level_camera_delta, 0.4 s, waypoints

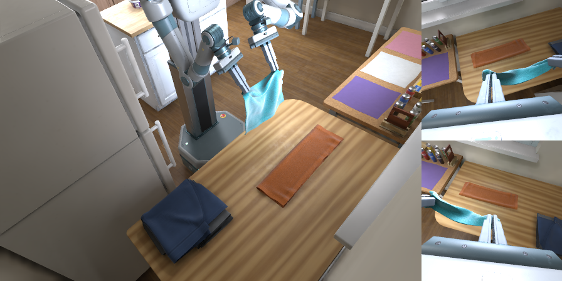R 57 761 908, 46 81 -37, -62 0 -78, 5. L 197 759 1036, 32 81 -49, -83 -1 -56, 5. Base. Camera 1882, -9 76 64, 99 12 0

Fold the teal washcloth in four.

R501502497500500500502 L502501497500500500502 B477501513
